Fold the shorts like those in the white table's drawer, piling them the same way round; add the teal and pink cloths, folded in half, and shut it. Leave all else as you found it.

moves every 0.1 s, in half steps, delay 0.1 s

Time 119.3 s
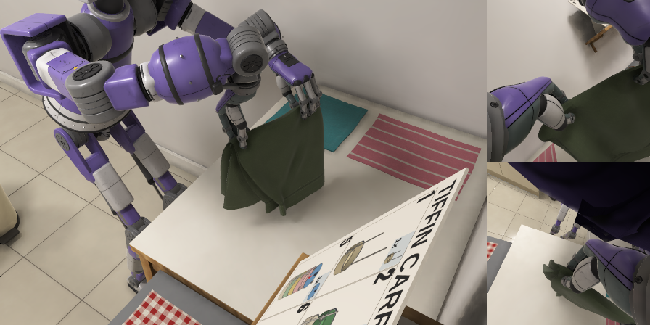C543 R492660434527591468445542572003t518540623i520559625m504558624r487555623e426621428 L526660459527591468445542572002t517457622i520439626m504440625r487444622e501674550

R517504476491476494500 L492504503494476495500
R518504477493478493500 L492506503493478493500
R520504476493476493500 L493506505493476493500
R522504475491476494500 L494504502493476493500
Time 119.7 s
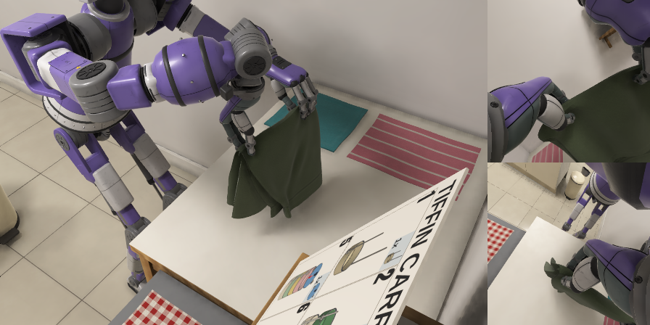C543 R496661429537588469436548560003t518540623i520559625m504558624r487555622e427622429 L525661460536588468436548560002t517457622i520439626m504440625r487444622e498677548

R520504479491478494500 L494504502493478493500
R512502486494486495500 L496502501495486496500
hold
hold
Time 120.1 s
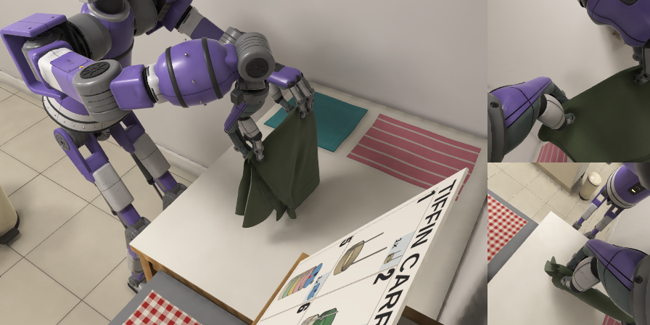C543 R500662425543585470431553549003t518540623i520560625m504558624r487555622e428622430 L525662460543585470431553549002t516457622i520439626m504440625r487444622e496680546

hold
hold
hold
R498500501
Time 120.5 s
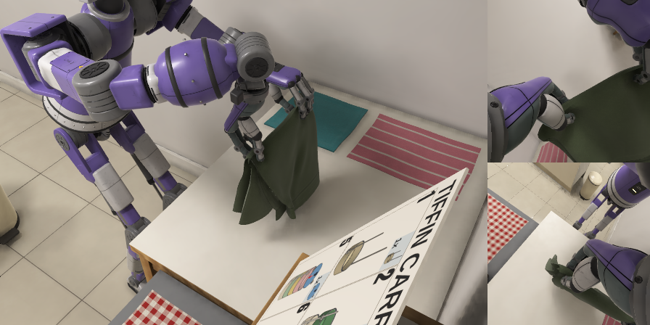C543 R500662425544585470431553548003t518540623i520560625m504558624r487555622e428622430 L524662460543585470430553549002t516457622i520439626m504440625r487444622e496680546

hold
hold
hold
hold
